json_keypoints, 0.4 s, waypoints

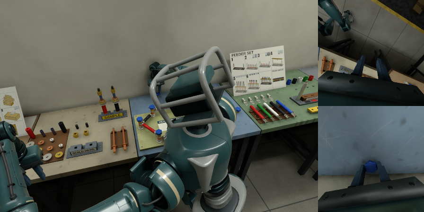R 579 -418 33, 0 0 -100, 46 89 0, 34. L 371 449 267, 0 -1 -100, 43 90 -1, 33. Base. Camera -190 444 822, 52 -59 -62, -78 -62 -6
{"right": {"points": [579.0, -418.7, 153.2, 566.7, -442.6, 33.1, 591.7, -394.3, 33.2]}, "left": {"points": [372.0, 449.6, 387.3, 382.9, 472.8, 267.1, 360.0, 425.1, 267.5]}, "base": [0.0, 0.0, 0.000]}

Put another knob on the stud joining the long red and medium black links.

{"right": {"points": [537.9, -418.2, 188.8, 526.9, -436.0, 68.8, 549.5, -400.1, 68.9]}, "left": {"points": [371.7, 449.8, 387.2, 382.6, 472.9, 267.0, 359.7, 425.2, 267.4]}}
